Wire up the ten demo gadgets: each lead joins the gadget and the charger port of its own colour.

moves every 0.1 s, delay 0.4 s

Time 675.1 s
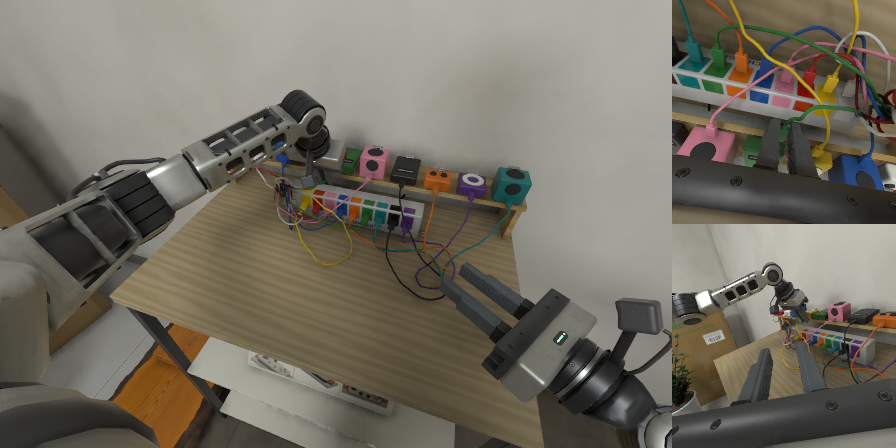C542 R537574302441500580580500559029e620563207 L495597390515588545405500532011e435559316 E525542

L504501501
L505501501
L505501502
L504501502
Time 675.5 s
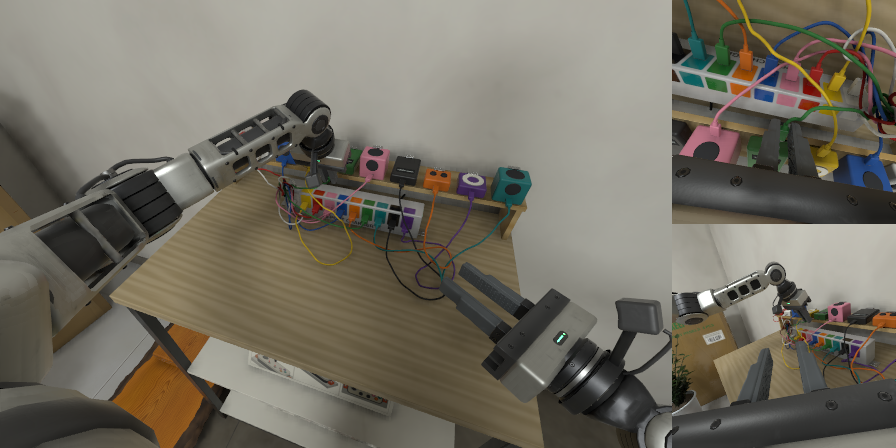C542 R537574302441500580580500559029e620563207 L497598391515588545405500532011e437559316 E525542

L503501501
L504501501
L505501501
hold
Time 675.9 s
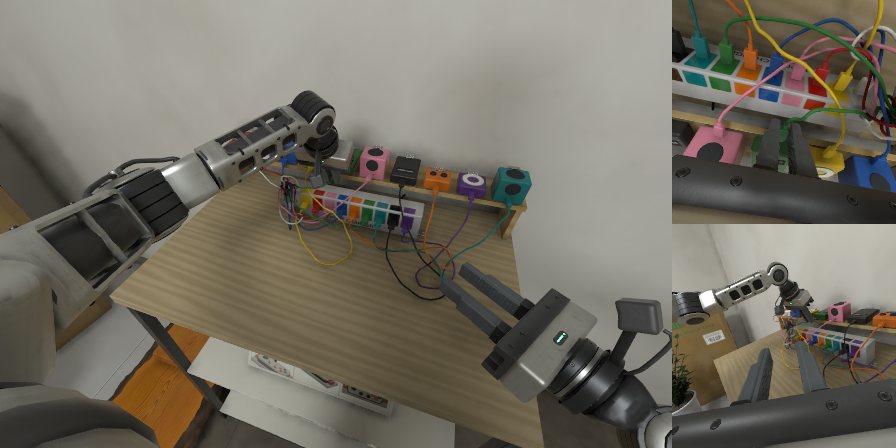C542 R537574302441500580580500559029e620563207 L499598391515588545405500532011e440559317 E525542

hold
L500500500
hold
hold
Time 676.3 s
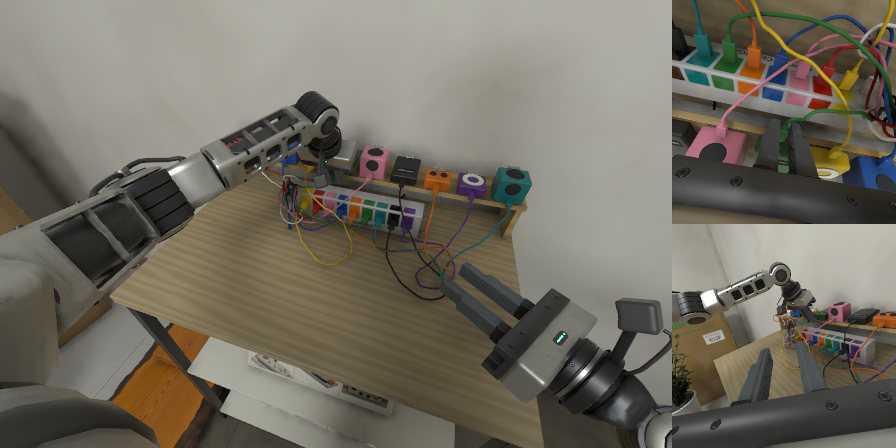C542 R537574302441500580580500559029e620563207 L501599392515588545405500532011e441559317 E525542

L500500505
L501499508
L502499509
L503500507
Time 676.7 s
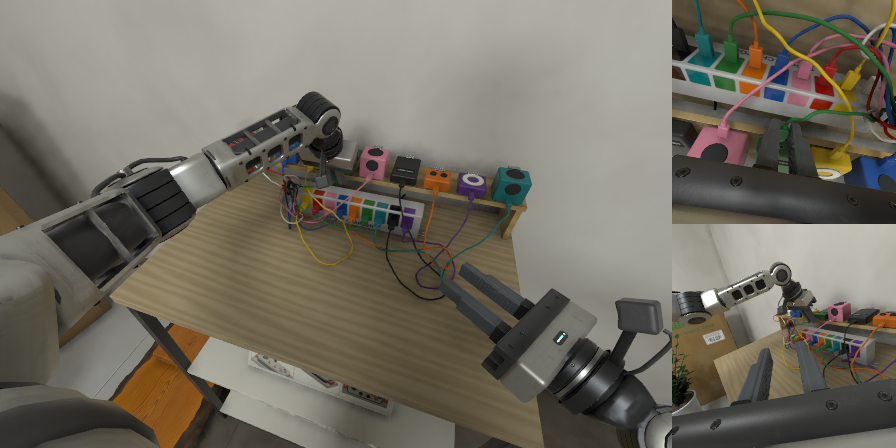C542 R537574302441500580580500559029e620563207 L501599392515588545405500532011e441559317 E525542

L502500506
L502499507
L503500509
L504500511
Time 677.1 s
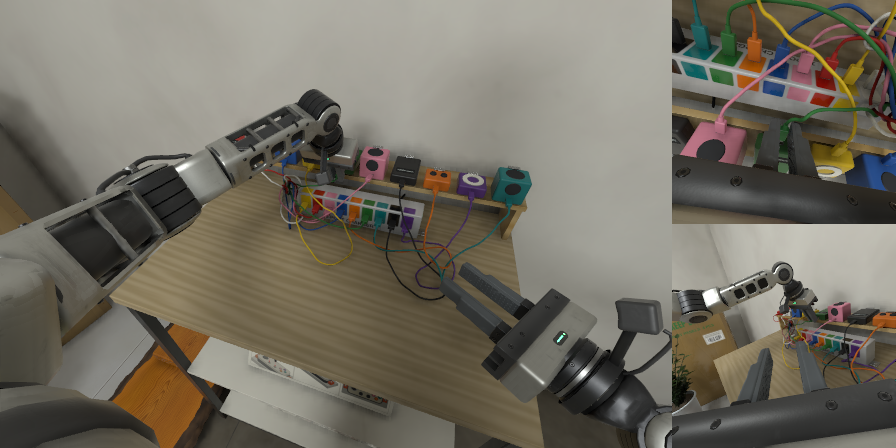C542 R537574302441500580580500559029e620563207 L501598395515588544405500532011e444558318 E525542

L504500511
L504500510
hold
hold
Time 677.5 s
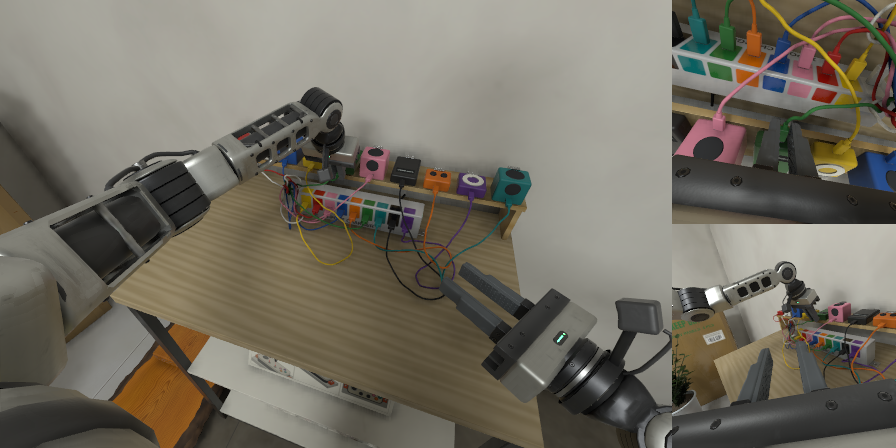C542 R537574302441500580580500559029e620563208 L502598397515589544405500532011e448557319 E525542

hold
L502500505
L500500501
L500499499
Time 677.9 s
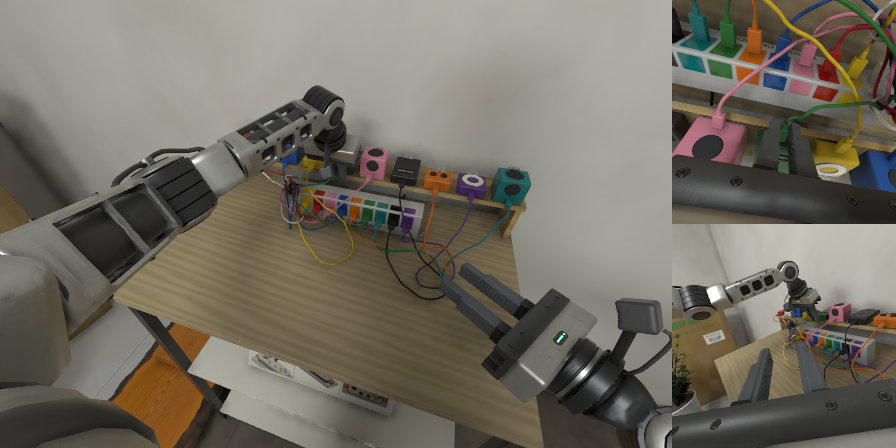C542 R537574302441500580580500559029e620563208 L502598398514590542405500532011e449556320 E525542

L500499498
hold
hold
hold
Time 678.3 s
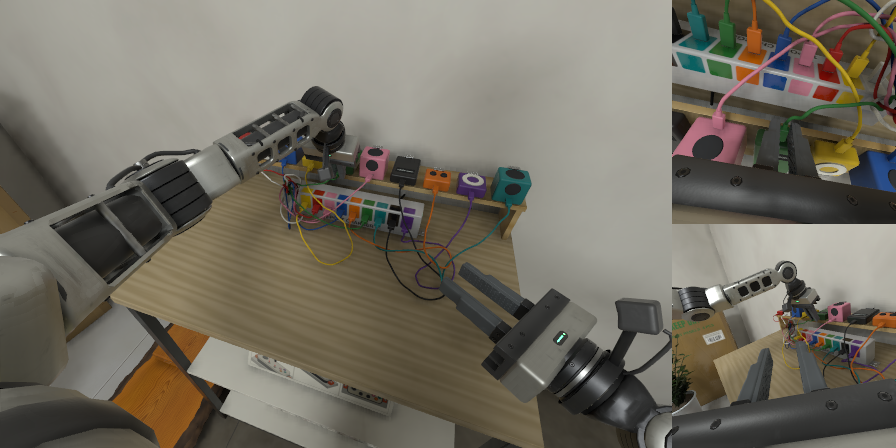C542 R537574302441500580580500559029e620563207 L501598396515588544405500531011e446557318 E525542

L500499499500500500515
L500499500
L500498500
L499496498
L498489493
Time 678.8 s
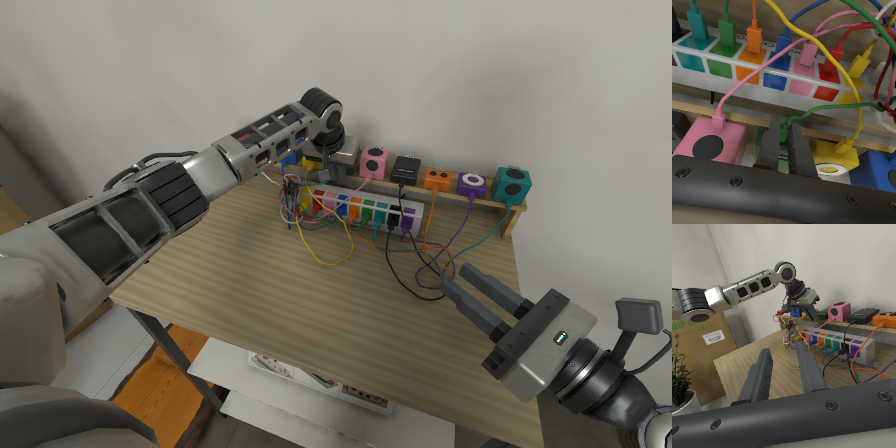C542 R537574302441500580580500559029e620563207 L502598397515588545405500531022e446558318 E525542

L497481487e485495500
L497477476503500499500e475497498
L495476467505500498500
L494478460507500498500
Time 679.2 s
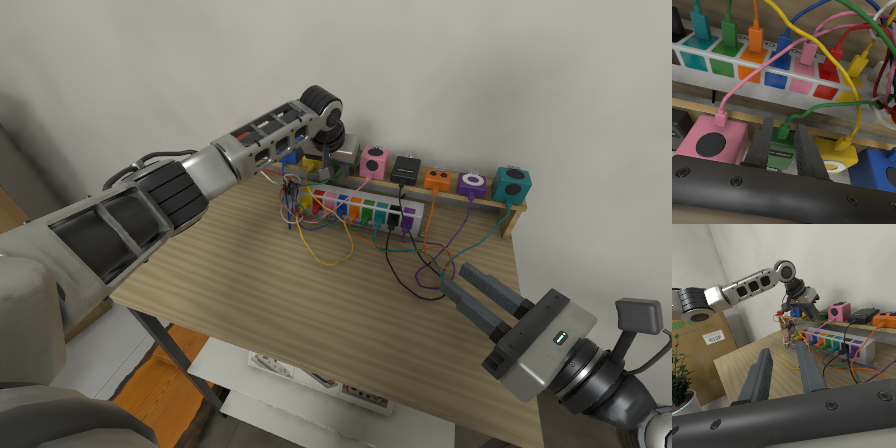C542 R537574302441500580580500559029e620563207 L501596395515588545405500532026e444557318 E525542

L494481458507500498500
L494485456507500498500
L494486456506500498500
L494487455505500498500
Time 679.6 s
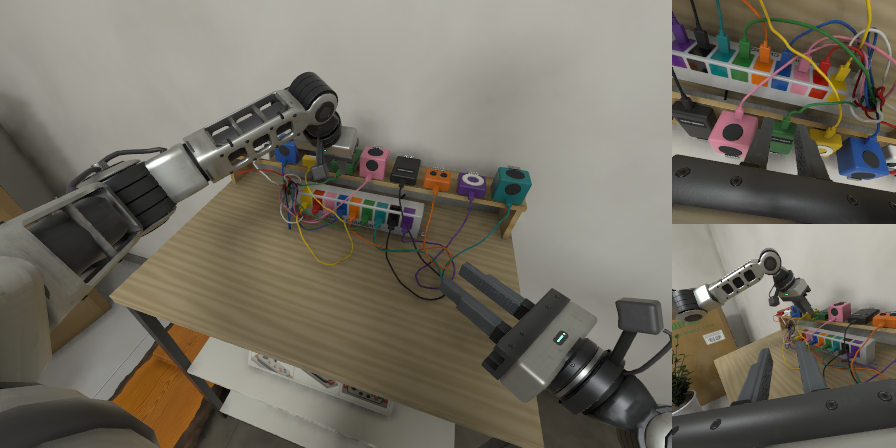C542 R537574302441500580580500559029e620563207 L499586382517584551405500532026e432557316 E525542

L494489456504500498500
L495491460503500499500
L496492465502500499500e489497496
L497495474501500499500
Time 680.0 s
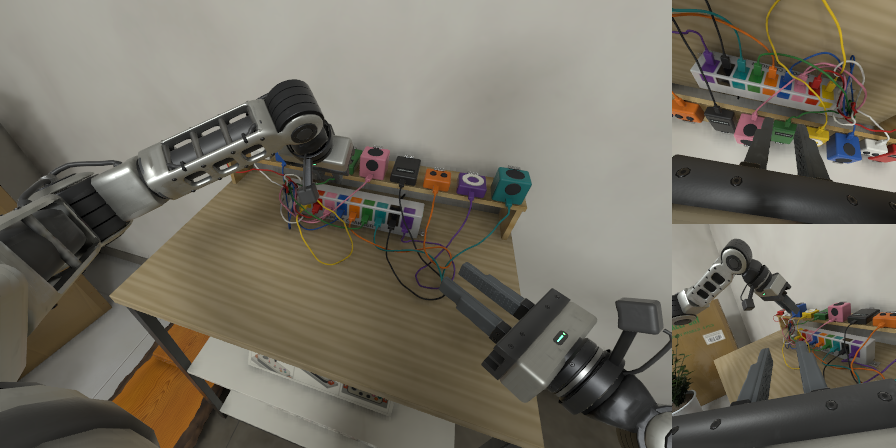C542 R537574302440500580580500560029e620563207 L497579363519578559405500532026e420558311 E525542

L498497483501500500500
L499499492
hold
hold
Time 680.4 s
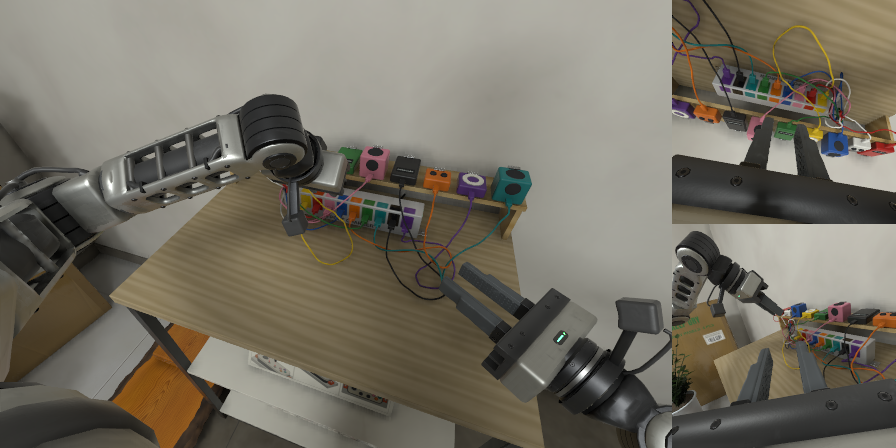C542 R537574302440500580580500560029e620563207 L495575348521576562405500532026e415557309 E525542

L506502509499500500495
L513504519498500500500
L520507528497500501500
L524510534497500501500
